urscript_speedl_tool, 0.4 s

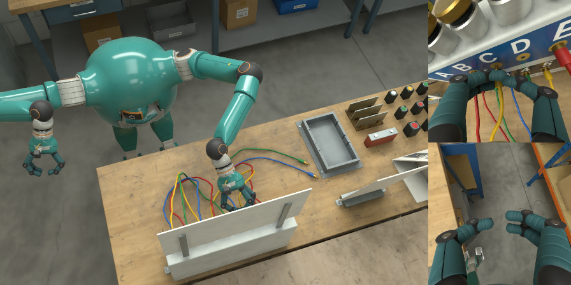R -571 1291 613, -13 82 -56, -98 -18 -4, 18, tips 0 -18 129, 12 17 131, -12 17 130. L 99 1324 492, 37 66 -66, -91 41 -10, 0, tips 0 11 130, 12 2 126, -12 -13 131. Base. Camera 2390, 0 87 50, 100 0 0

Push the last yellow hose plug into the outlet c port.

speedl(in_tool([0.000, 0.000, 0.000, 0.00, 0.00, 0.00]), a=5) # right
rq_move(217) # right
set_thumb([0.000, 0.000, 0.000]) # right
set_index([0.000, 0.000, 0.000]) # right
set_middle([0.000, 0.000, 0.000]) # right
speedl(in_tool([0.022, -0.005, 0.027, 0.00, 0.00, 0.00]), a=5) # left
rq_move(255) # left
set_thumb([0.000, -0.003, 0.000]) # left
set_index([0.000, 0.003, -0.001]) # left
set_middle([0.000, 0.002, -0.002]) # left
set_base([-0.001, 0.000, 0.001])
